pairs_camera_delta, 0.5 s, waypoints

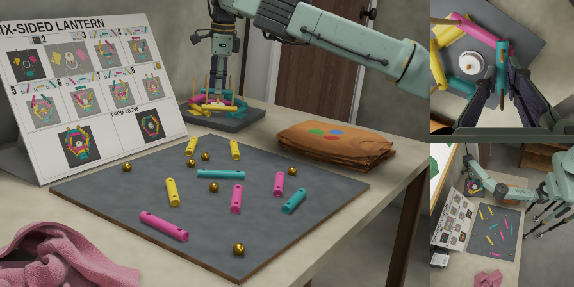R 7 -154 1480, -8 94 33, -5 -33 94, 16. Base. Camera 415, 8 -94 -33

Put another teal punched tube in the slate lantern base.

grip=+15
